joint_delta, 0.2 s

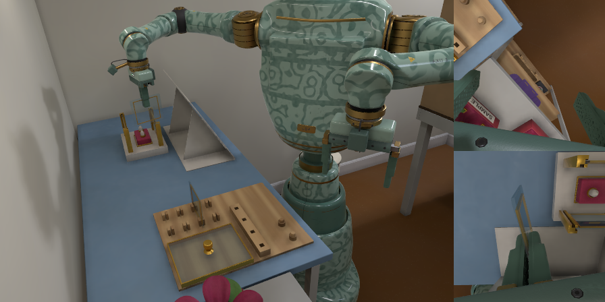R joints 85 105 -82 114 -121 105 5, 290 -529 247, 0 1 -100, -48 -88 -1, 2. L joints 102 41 -95 95 130 -108 89, 499 209 275, 0 0 -100, 0 100 0, 110. Torso joints 378. Base. Camera 1140 288 685, -75 -44 -49, -48 88 -6

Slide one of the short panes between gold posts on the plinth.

R493540500446511492495498 B500500500
